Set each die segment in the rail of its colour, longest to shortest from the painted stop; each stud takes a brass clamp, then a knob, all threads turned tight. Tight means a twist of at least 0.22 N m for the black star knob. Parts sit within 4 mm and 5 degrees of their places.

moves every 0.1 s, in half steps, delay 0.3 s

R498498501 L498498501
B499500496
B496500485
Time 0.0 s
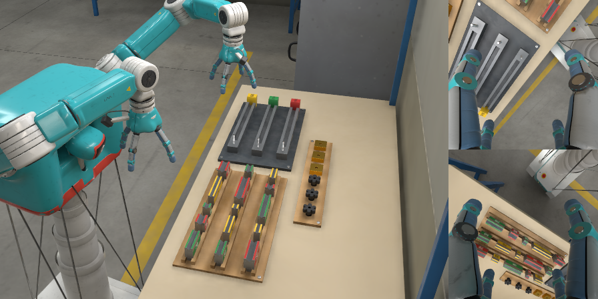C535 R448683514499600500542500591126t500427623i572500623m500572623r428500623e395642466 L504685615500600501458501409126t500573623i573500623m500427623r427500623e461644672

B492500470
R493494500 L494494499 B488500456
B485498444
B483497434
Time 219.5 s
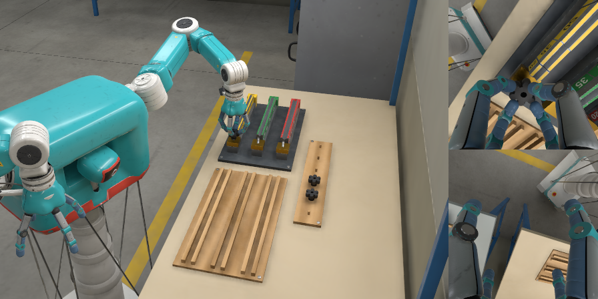C535 R409682442499600500565500576126t500427623i572500623m500572623r428500623e341650429 L504731615500600501552500586022t500517622i522500622m500482622r478500622e465669674

L504496502502612499500
L506496501502610499500e503506501
L506496501500610500500
L504496500500610500500
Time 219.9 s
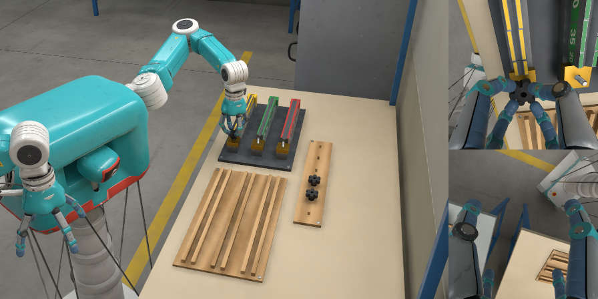C535 R409683442499600500565500576126t500427623i572500623m500572623r428500623e341650429 L504731615500600501598500519022t500517622i522500622m500482622r478500622e465670674

L504496500500610500500e504504500
L504496500500612500500
L504496500499612498500e499508503
L504496500499610498500
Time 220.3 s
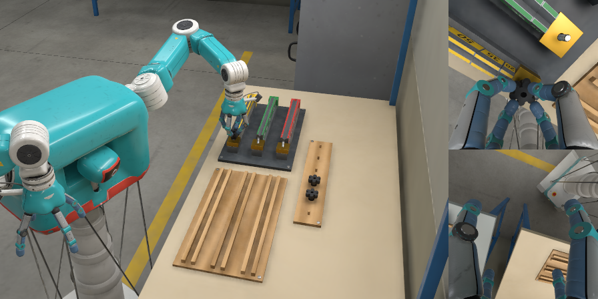C535 R409682442499600500565500576126t500427623i572500623m500572623r428500623e341650429 L504731615499600501581501441022t500517622i522500622m500482622r478500622e465671675

L504496500500610500500
L503496498500610500500e503506501
L503496498500610500500
L502496499500612500500
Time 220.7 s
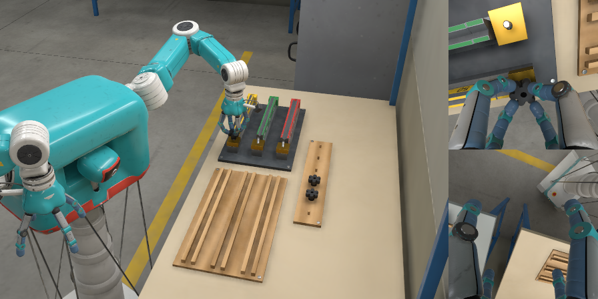C535 R409682442499600500565500576126t500427623i572500623m500572623r428500623e341650429 L505731615499600501510501401022t500517622i522500622m500482622r478500622e465672675

L502496499500612500500e501506502
L502496499500610500500
L502494499500610500500
L502494499500612500500e503506498
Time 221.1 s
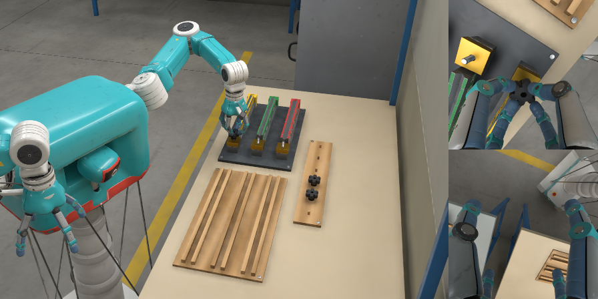C535 R409682442499600500565500576126t500427623i572500623m500572623r428500623e341650429 L505731615500600501433501425022t500517622i522500622m500482622r478500622e465673675

L502494499500612500500
L500494500500610500500e502504499
L501494502501610502500
L501494502501610502500e503506501
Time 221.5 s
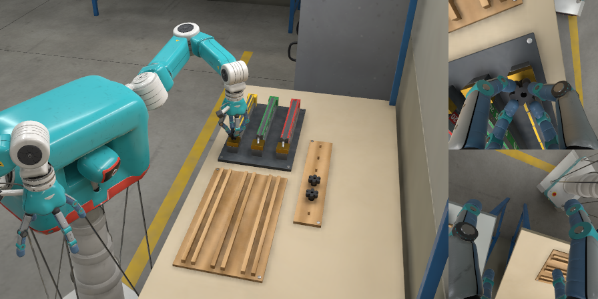C535 R409683442499600500565500576126t500427623i572500623m500572623r428500623e341650429 L505731615500600501400500499022t500517622i522500622m500482622r478500622e465674675

L501494502500602500500
L501494502500562500500
L501494502502522499500
hold
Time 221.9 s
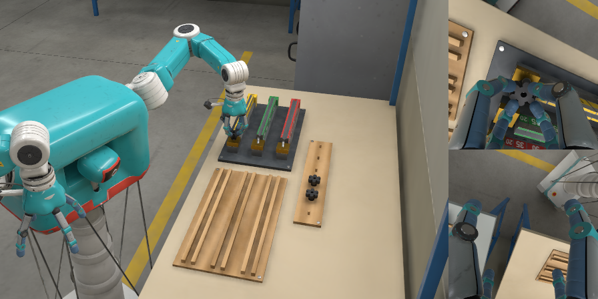C535 R409682442499600500565500576126t500427623i572500623m500572623r428500623e341650429 L505731615500600500431500572022t500517622i522500622m500482622r478500622e465675675

hold
L498498501500500500500
hold
hold
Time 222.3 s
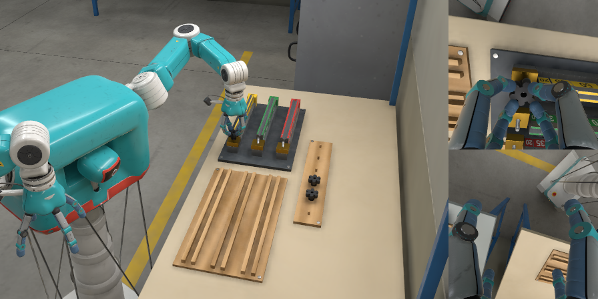C535 R409682442499600500565500576126t500427623i572500623m500572623r428500623e341650429 L505731615500600501439500579022t500517622i522500622m500482622r478500622e465675675

hold
L501496502500496500500
L501496502500490500500t500481488i469500480m500527480r528500482
L501496502502488499500t500496497i487500494m500509494r512500495
L501496502502488499500t500510501i505500500m500492500r495500501
L501496502500478500500t500513501i509500501m500487501r491500501
L501498502500464500500t500514502i510500501m500485502r490500501
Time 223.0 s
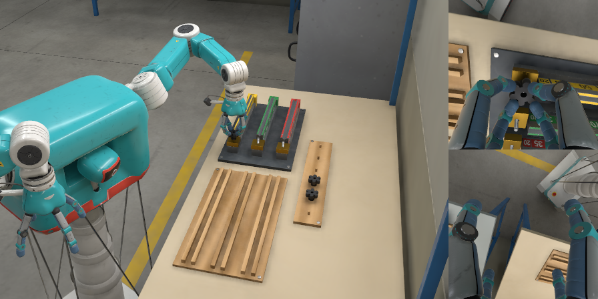C535 R409682442499600500565500576126t500427623i572500623m500572623r428500623e341650429 L505731615500600501435499576022t500517622i522500622m500482622r478500622e465674675

L501500502500436500500t500507501m500491501r493500501e502500499
L500498500500410500500t500502500i503500500m500497500r498500500
L498498501499398498500i500500501
L498498501499396498500t500499500i499500500e497502502
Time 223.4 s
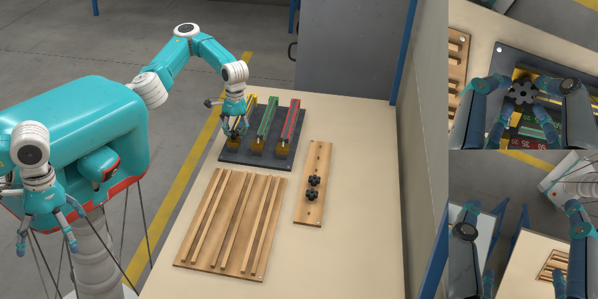C535 R409682442499600500565500576126t500427623i572500623m500572623r428500623e341650429 L505731615500600501415499553048t500531623i530500623m500470623r470500623e465674675

L498496501500396500500
L500498500500396500500
L500498500500396500500e500496500
L498496501499396498500
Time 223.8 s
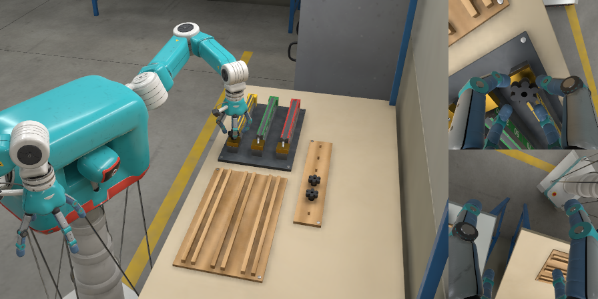C535 R409682442499600500565500576126t500427623i572500623m500572623r428500623e341650429 L505731615500600501403500477047t500530623i530500623m500469623r470500623e465673675

L498498501499396498500
L498498501500396500500e500500500
L500498500500398500500
L500498500500398500500
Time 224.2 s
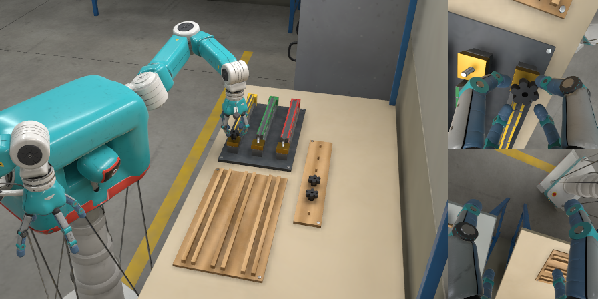C535 R409682442499600500565500576126t500427623i572500623m500572623r428500623e341650429 L505731615500600501448501415047t500530623i530500623m500469623r470500623e465672675

L500498500500396500500e502496499
L500498500501396497500
L500498500501396497500
L498498501500396500500e500500500
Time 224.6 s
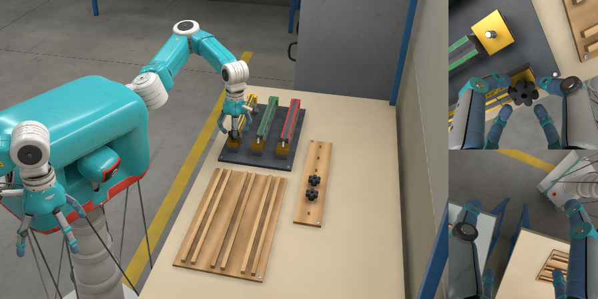C535 R409682442499600500565500576126t500427623i572500623m500572623r428500623e341650429 L505731615500600501524501403047t500530623i530500623m500469623r470500623e465671675

L498496501500396500500
L498498501499396498500
L498498501499396498500e499498498
L500496500500396500500
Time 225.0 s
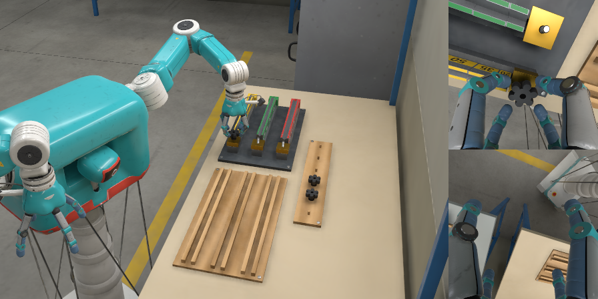C535 R409683442499600500565500576126t500427623i572500623m500572623r428500623e341650429 L505731615500600501586501449047t500530623i530500623m500469623r470500623e465671674

L500498500500396500500
L500498500500396500500e502496499
L498498501499396498500
L498498501499396498500e497502502
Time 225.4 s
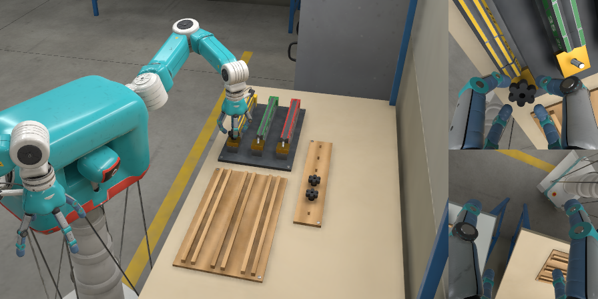C535 R409682442499600500565500576126t500427623i572500623m500572623r428500623e341650429 L505731615500600501597500525047t500530623i530500623m500469623r470500623e465669674

L498498501500398500500
L500498500500398500500
L500498500500396500500e502496499
L500498500500400500500
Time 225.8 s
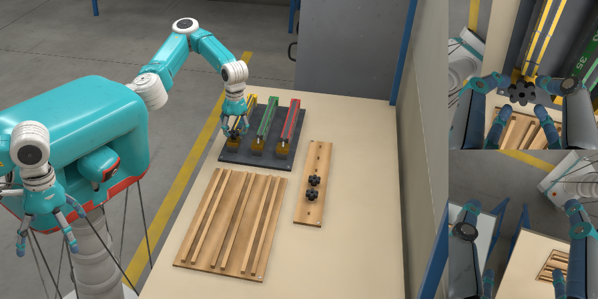C535 R409683442499600500565500576126t500427623i572500623m500572623r428500623e341650429 L505731615500600501550499586047t500530623i530500623m500469623r470500623e465669674

L498500501499424498500
L498502501499452498500
L498502501500478500500
L500500500500494500500
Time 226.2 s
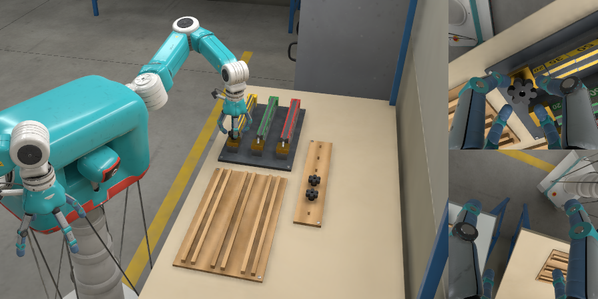C535 R409682442499600500565500576126t500427623i572500623m500572623r428500623e341650429 L505731615500600501482499598047t500530623i530500623m500469623r470500623e465668674

hold
hold
L498498501501504502500t500496500i496500500m500504500r503500500
L497498502501506502500t500495500i495500500r504500500
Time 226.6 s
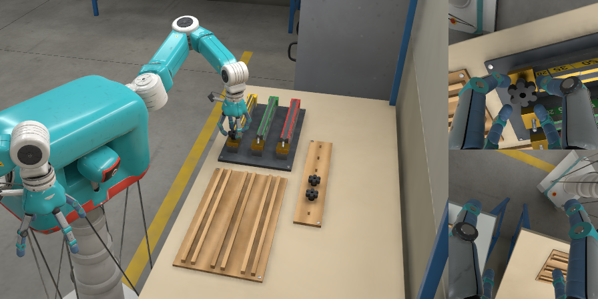C535 R409682442499600500565500576126t500427623i572500623m500572623r428500623e341650429 L505732615500600501472499596047t500530623i530500623m500469623r470500623e465667674

L498498501500508500500t500495500m500504500
L498498501500514500500t500495500i495500500m500504500r504500500
L498498501500538500500t500501500i495500500m500504500r504500500e499508503
L500498500498564501500t500501500i495500500m500502500r504500500
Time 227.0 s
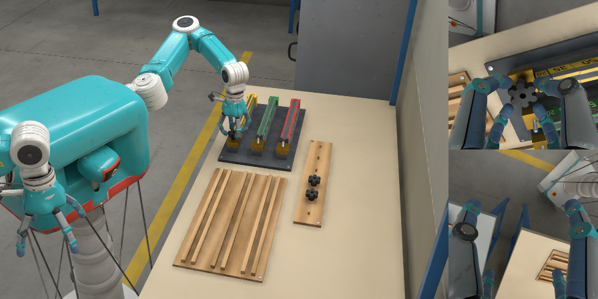C535 R409682442499600500565500576126t500427623i572500623m500572623r428500623e341650429 L505732615500600501476499597040t500526623i526500623m500473623r473500623e465667674

L500498500498584501500i498500500m500499500r504500501
L500498500500598500500i500500499m500499500r504500501e501504502
L501498502500604500500t500489496i484500493m500515494r514500494
L501498502500604500500t500479490i470500484m500529485r527500484
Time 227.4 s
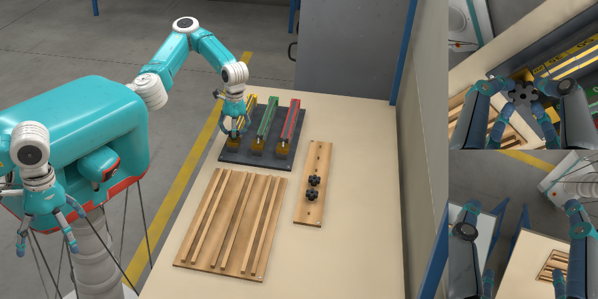C535 R409683442499600500565500576126t500427623i572500623m500572623r428500623e341650429 L505732615499600501520499598039t500527623i524500624m500474623r476500623e465668674

L498498501500604500500t500478489i468500481m500531482r529500481e500504500
L498498501500604500500t500479488i466500478m500533480r529500481
L499498503500604500500t500483491i472500483m500527485r524500485e502508499
L499498503500604500500t500482491i470500482m500529484r526500484
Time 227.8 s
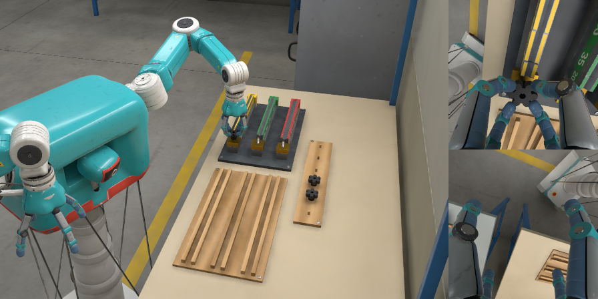C535 R409683442499600500565500576126t500427623i572500623m500572623r428500623e341650429 L505732615500600501584500555031t500522622i521500623m500477622r480500622e465669674

L499500503500604500500t500481490i467500479m500531481r529500481
L501500502501604502500t500482490i468500478m500531481r530500480e503506501
L501500502501604502500t500481490i467500477m500532480r530500479
L501500502498604501500t500480489i466500476m500533479r531500478
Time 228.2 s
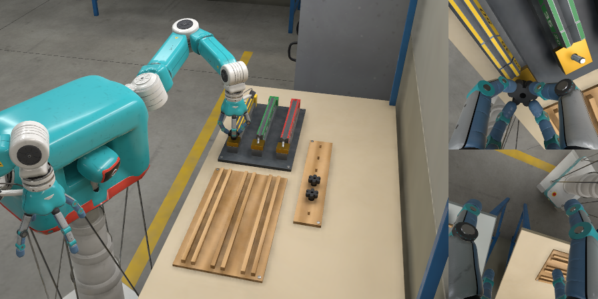C535 R409682442499600500565500576126t500427623i572500623m500572623r428500623e341650429 L505731615500600501598500479028t500519620i521500623m500478622r480500622e465669674

L501500502498604501500i465500475m500534478r532500477e499508503
L501500502501604502500t500479488i464500474m500535477r533500476
L501500502501604502500t500479487i464500473m500535476r533500475
L501500502501604502500e503504501
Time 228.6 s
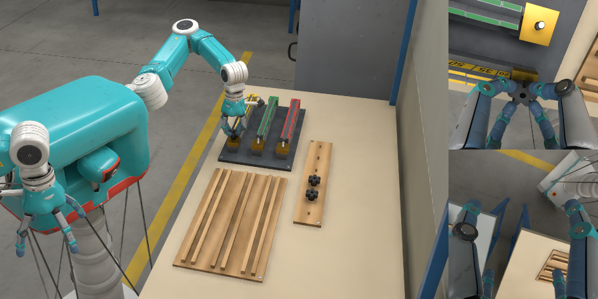C535 R409682442499600500565500576126t500427623i572500623m500572623r428500623e341650429 L504731615500600500554500416028t500519620i521500623m500478622r480500622e465671675

L501500502500604500500
L501500502500604500500
L503500501501604502500e504504500
L503500501501604502500
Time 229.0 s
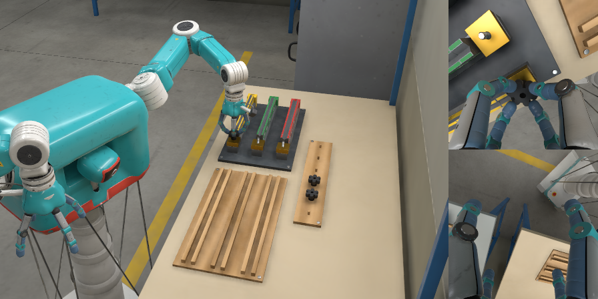C535 R409682442499600500565500576126t500427623i572500623m500572623r428500623e341650429 L504731615500600501478501403028t500519620i521500623m500478622r480500622e465672675

L503500501500604500500
L503500501500604500500e503504501
L502500499501604502500
L502500499500604500500
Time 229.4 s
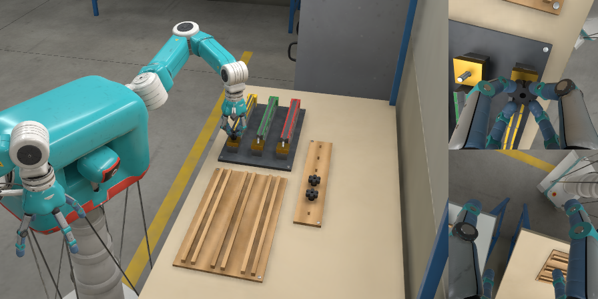C535 R409682442499600500565500576126t500427623i572500623m500572623r428500623e341650429 L504732615500600500415500447028t500519620i521500623m500478622r480500622e465672675

L502500499500604500500e503504498
L502500499500604500500
L500500500500604500500e502504499
L500500500500596500500
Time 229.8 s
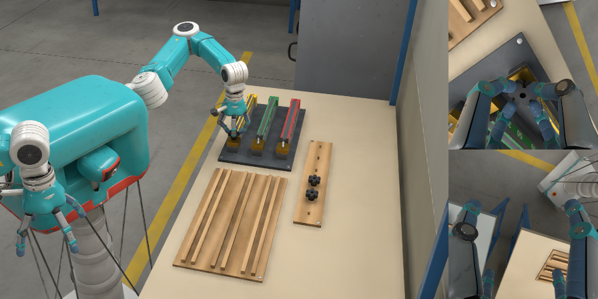C535 R409683442499600500565500576126t500427623i572500623m500572623r428500623e341650429 L505732615500600501403500523028t500519620i521500623m500478622r480500622e465673675

L500500500500560500500
L500500500500522500500
hold
hold
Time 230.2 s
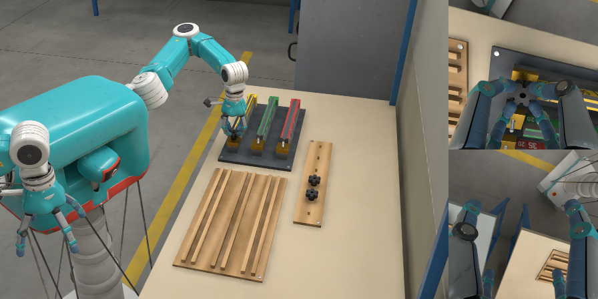C535 R409682442499600500565500576126t500427623i572500623m500572623r428500623e341650429 L505732615500600500437500577028t500519620i521500623m500478622r480500622e465674675

L500498500502496499500
L500498500502492499500t500486493i472500483m500527485r525500484
L500496500500490500500t500499499i492500495m500508496r506500496
L500496500500488500500t500510503i507500500m500494501r491500501e501508502
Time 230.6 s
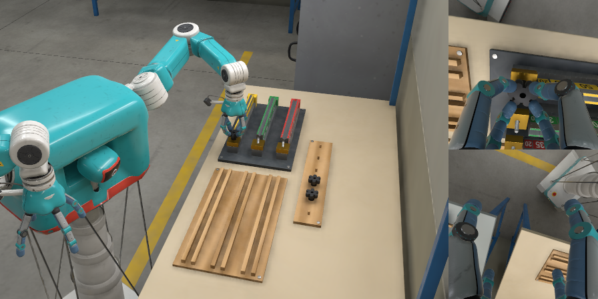C535 R409682442499600500565500576126t500427623i572500623m500572623r428500623e341650429 L505732615500600501438499578028t500519620i521500623m500478622r480500622e465674675

L500494500500478500500t500512503i510500501m500491502r489500501
L498494501500462500500t500512503i513500502m500489502r487500502
L498496501500436500500t500506501i507500501m500493501r493500501
L500498500500410500500t500501500i502500500m500498500r498500500e502496499
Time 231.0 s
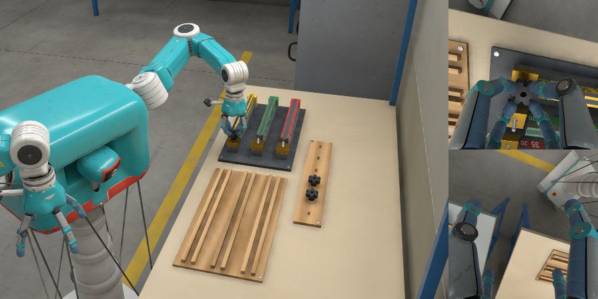C535 R409682442499600500565500576126t500427623i572500623m500572623r428500623e341650429 L505731615500600501429499571038t500526622i524500622m500475622r476500622e465674675

L500498500500398500500t500499500
L500498500500396500500m500501500e500498500
L498498501502396499500t500499500
L498496501502396499500
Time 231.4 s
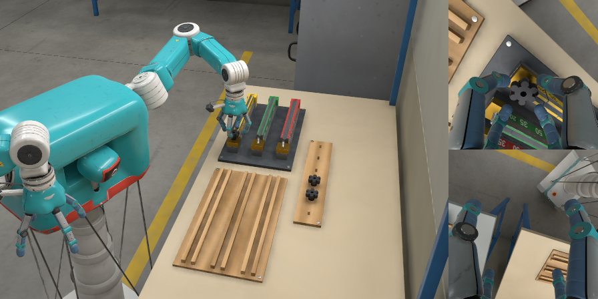C535 R409682442499600500565500576126t500427623i572500623m500572623r428500623e341650429 L505731615499600501401499516049t500531623i531500623m500469623r469500623e465673675

L498498501499396498500e497498499
L500498500499396498500
L500498500500398500500e502500499
L500498500500396500500
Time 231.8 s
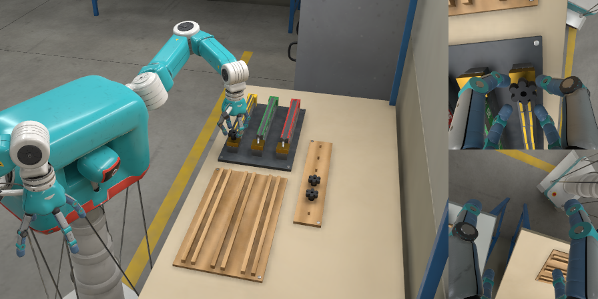C535 R409682442499600500565500576126t500427623i572500623m500572623r428500623e341650429 L505731615500600501419500441048t500531623i531500623m500470623r469500623e465672675

L500498500502396499500
L498498501502396499500e502496499
L498496501499396498500
L498496501499396498500
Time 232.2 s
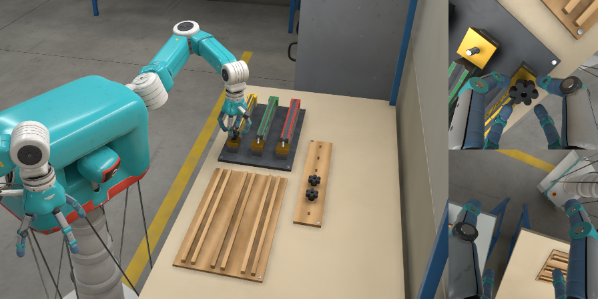C535 R409682442499600500565500576126t500427623i572500623m500572623r428500623e341650429 L505731615499600501485501401047t500531623i531500623m500470623r469500623e465671674

L498498501500396500500e500498500
L500498500500396500500
L500498500500396500500e500498500
L498498501502396499500
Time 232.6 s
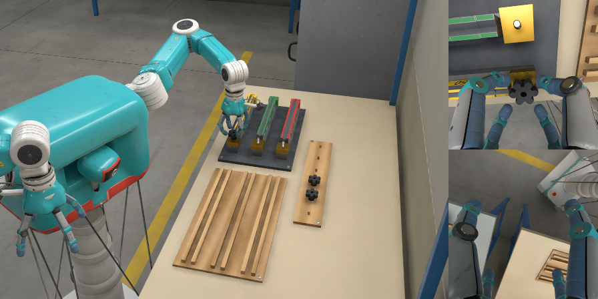C535 R409682442499600500565500576126t500427623i572500623m500572623r428500623e341650429 L505731615500600501560501420047t500531623i531500623m500470623r469500623e465670675

L498498501502396499500e500498500
L500498500500398500500
L500498500499398498500
L500498500499396498500e499498498
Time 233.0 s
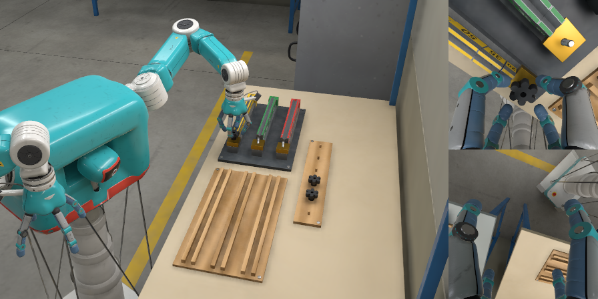C535 R409683442499600500565500576126t500427623i572500623m500572623r428500623e341650429 L505731615500600501599501486047t500531623i531500623m500470623r469500623e465670674

L498498501500396500500
L498498501500396500500
L500498500502396499500e503496498
L500498500500396500500
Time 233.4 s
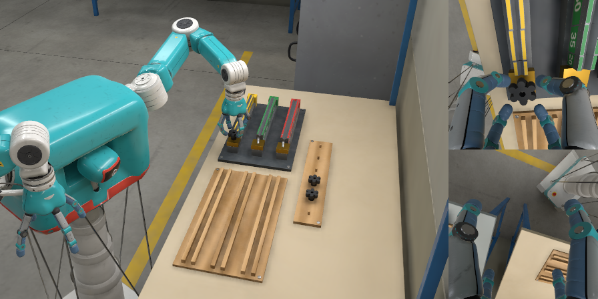C535 R409683442499600500565500576126t500427623i572500623m500572623r428500623e341650429 L505731615500600501580500560047t500531623i531500623m500470623r469500623e464669674

L500498500500396500500e499500503
L498498501500400500500
L498502501500424500500
L498504501500452500500
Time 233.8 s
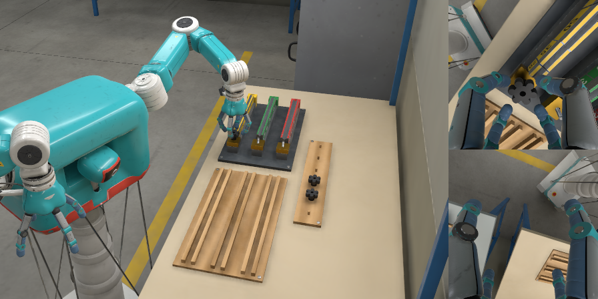C535 R409682442499600500565500576126t500427623i572500623m500572623r428500623e341650429 L505731615500600501513499599047t500531623i531500623m500470623r469500623e465668674

L500502500500478500500
L501500502500494500500
hold
hold
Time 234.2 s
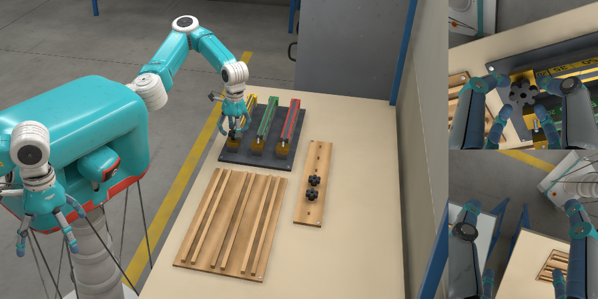C535 R409682442499600500565500576126t500427623i572500623m500572623r428500623e341650429 L505732615499600501473499596047t500531623i531500623m500470623r469500623e465667674

L498498501500504500500t500495500i496500500m500504500r504500500
L498498501500506500500t500494500i495500500m500505500r505500500
L498498501500508500500t500494500i495500500m500505500
L498498501500516500500t500494500i495500500m500505500r505500500
L498498501500538500500t500494500i495500500m500505500r505500500e499508503
